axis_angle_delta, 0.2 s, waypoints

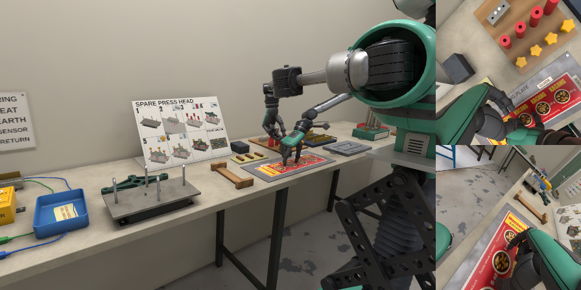R 410 26 21, 1 0 -100, 0 100 0, 40, tips 15 9 124, 15 84 125, 6 43 74, -10 41 66, -22 39 60. L 493 7 115, -76 1 -65, -65 0 76, 13, tips 15 -33 124, 24 -61 126, 6 -61 125, -10 -40 66, -22 -39 59. Base. Camera -264 884 424, 78 -54 -31, -56 -83 3

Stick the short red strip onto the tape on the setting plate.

right position: 0.0 0.0 -0.6; gripper: 4.0; thumb: 0.0 0.0 0.0; index: 0.0 0.0 0.0; middle: 0.0 0.0 -0.1; ring: 0.0 0.0 -0.1; little: 0.0 0.0 -0.1
left position: 0.0 0.0 0.0; thumb: 0.0 0.0 0.0; index: 0.0 0.0 0.0; middle: 0.0 0.0 0.0; ring: 0.0 0.0 -0.1; little: 0.0 0.0 0.0
base: 0.0 0.0 0.0
